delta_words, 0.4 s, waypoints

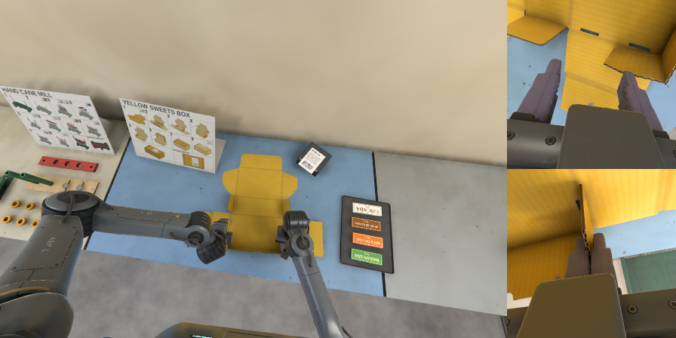R 126 884 5, -6 93 -37, 98 -1 -18, 6. L -117 829 66, 3 95 32, -8 33 -94, 63. Base. Camera 944, 0 93 36, 100 0 0

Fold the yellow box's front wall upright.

R down 7 near 2 tipaway 0 open 30 L right 1 down 11 near 2 tipaway 0 B500500500
